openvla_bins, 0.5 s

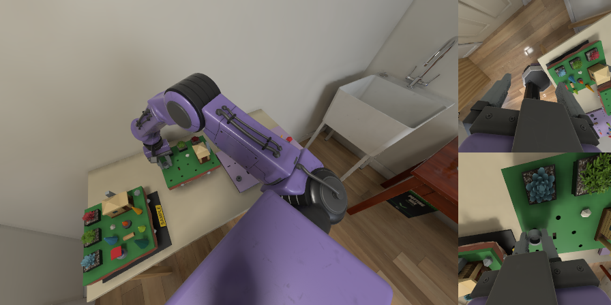R -292 54 703, 3 67 74, 87 -38 30, 29. L -523 311 237, 0 60 80, 26 -77 58, 94. Base. Head -45 53. Camera 718, 0 -60 -80

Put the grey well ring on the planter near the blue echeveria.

128 137 139 124 130 127 0 128 128 128 128 128 128 255 128 128 128 128 128
